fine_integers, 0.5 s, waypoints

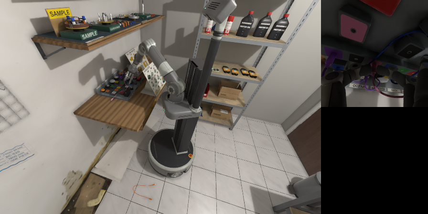R 459 -601 919, 53 -5 -84, 7 100 -1, 8, tips 0 -18 158, 30 116 165, 0 14 159, -30 117 163. Base. Camera 379 812 1689, -18 -72 -67, -98 20 5
45859,-60135,91915,881,25740,-450,849,0,-1779,15826,3034,11561,16483,0,1400,15941,-3034,11737,16323,0,0,0

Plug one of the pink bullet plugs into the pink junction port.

44281,-61244,94873,635,26259,-973,1746,0,-2111,15733,3034,12957,15170,0,1876,15968,-3034,12464,15766,0,0,1
